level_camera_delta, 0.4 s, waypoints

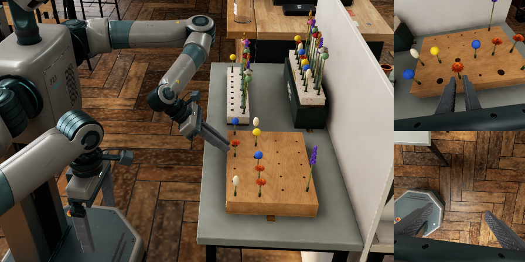R -231 739 671, 0 100 0, -17 0 -99, 128. L 80 838 1083, 74 67 -5, -7 0 -100, 17. Base. Camera 926, -1 58 81, 100 1 0

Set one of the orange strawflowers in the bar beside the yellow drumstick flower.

R500500501500500500500 L527524498500500500500 B500499500
